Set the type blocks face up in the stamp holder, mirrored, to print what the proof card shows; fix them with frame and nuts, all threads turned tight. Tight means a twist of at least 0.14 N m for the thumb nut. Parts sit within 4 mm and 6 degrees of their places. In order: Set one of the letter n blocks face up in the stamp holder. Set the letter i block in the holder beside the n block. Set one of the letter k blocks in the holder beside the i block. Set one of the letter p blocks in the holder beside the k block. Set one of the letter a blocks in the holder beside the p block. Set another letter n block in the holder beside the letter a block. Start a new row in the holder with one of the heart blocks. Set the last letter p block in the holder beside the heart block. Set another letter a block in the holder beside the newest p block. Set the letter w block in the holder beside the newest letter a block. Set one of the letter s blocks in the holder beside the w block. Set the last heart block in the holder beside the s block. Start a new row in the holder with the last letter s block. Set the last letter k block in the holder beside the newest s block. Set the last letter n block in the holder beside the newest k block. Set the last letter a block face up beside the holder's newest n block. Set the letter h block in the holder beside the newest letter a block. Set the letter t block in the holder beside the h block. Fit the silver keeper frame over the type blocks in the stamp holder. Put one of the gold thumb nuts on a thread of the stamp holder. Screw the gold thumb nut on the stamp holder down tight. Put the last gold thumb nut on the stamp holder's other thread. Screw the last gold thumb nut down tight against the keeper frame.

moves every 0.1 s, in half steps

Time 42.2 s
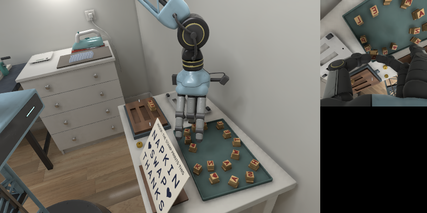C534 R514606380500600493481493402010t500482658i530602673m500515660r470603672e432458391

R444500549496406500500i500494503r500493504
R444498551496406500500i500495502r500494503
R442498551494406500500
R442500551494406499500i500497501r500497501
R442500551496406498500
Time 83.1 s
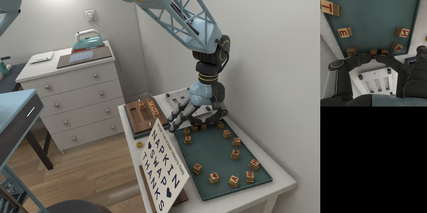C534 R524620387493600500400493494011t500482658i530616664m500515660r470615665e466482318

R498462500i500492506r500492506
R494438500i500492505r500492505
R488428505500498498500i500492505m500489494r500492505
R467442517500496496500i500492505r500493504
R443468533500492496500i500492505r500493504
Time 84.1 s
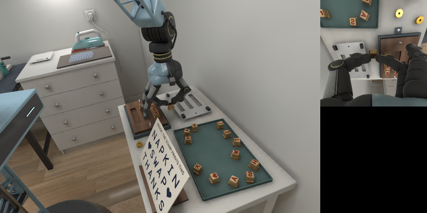C534 R495605402503600500402503481011t500482658i530596675m500515660r470598675e450459327

R381500564503484490500
R387502560503486492500
R398504553501488492500
R427512538501490494500
R454516526
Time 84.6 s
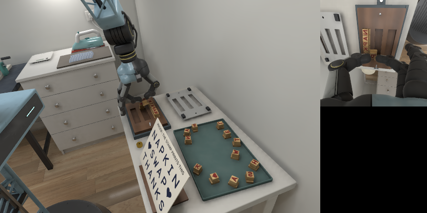C534 R467607417512599503406512469011t500482658i530594676m500515660r470595676e439449343

R481518512502498500500
R492514505
R498506500
hold
hold
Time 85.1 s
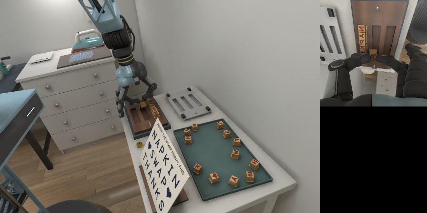C534 R466609418512599504406512469011t500482658i530594676m500515660r470595676e440449346

hold
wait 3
R496506502498500502500
R494512504496502502500
R496520504
R498522502
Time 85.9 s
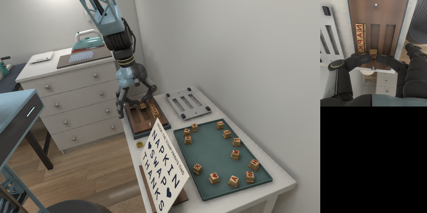C534 R465612418510599502405510470011t500482658i530594676m500515660r470595676e441451348

R498520500
R498514502
R496508500
R496504498500500502500
R498502498499500508500
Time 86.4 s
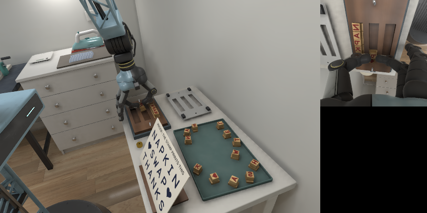C534 R464615418509600502405510470011t500482658i530594676m500515660r470595676e443453350

R502504500495500514500
R504506502495500512500
R500508504
hold
R500504504
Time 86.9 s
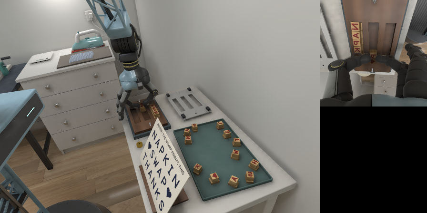C534 R465616419503600499405503469011t500481658i530594676m500515660r470595676e448457347

hold
hold
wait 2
Rt500506496m500491495
Rt500503498m500496498
Rt500499500m500500501
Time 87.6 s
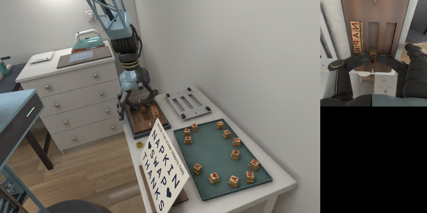C534 R465616419503600499405503469011t500481658i530594676m500515660r470595676e448458347

Rm500501500
hold
Rt500498500m500502500
Rt500497500i500502499m500503500r500502499
Rt500496500m500503500
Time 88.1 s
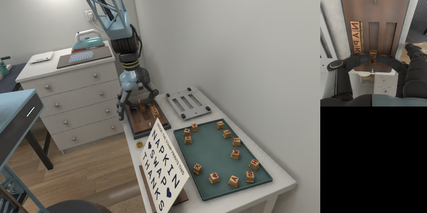C534 R465617419503600499405503469014t500480658i530594676m500517660r470595676e448458348

Rt500497500
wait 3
Rt500499501
R500498500
R500494500
R500484498
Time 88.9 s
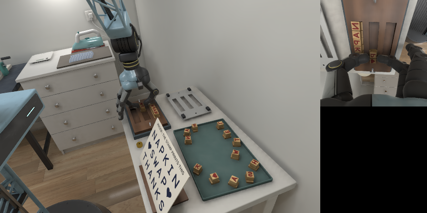C534 R465616419503600499405503469019t500477658i530596675m500519660r470596675e448457347

R500470498t500501500i500512494r500511494
R504460496500502500500i500516491r500516491
R511458489500508502500i500520488r500521488e485482467
R530472469500518502500i500517488r500513491e493490460
R550488448500530502500i500513491m500501500r500511492
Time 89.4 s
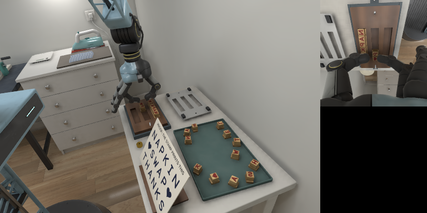C534 R469607415503600499403502478018t500478658i530619662m500519660r470617663e445453341

R566498428500542502500i500508494r500507494
R579500415500550504500
R585500409500554504500
R584500405500556502500r500504497
R582500405500556502500
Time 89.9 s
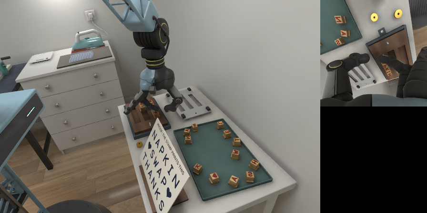C534 R489607393499600499403500524019t500478658i530624657m500520660r470623659e445454329

R580500403502554502500r500503497
R578502401502550502500
R576500399500546502500
R574498400500536500500
R572500398500522500500
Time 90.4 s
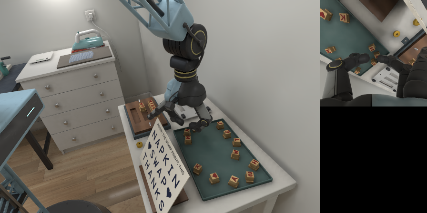C534 R509607368498600501419497559019t500478658i530624657m500520660r470625657e446457316

R568500394500510500500
R565500392
R565500392
R561500393
R558502397e505530443
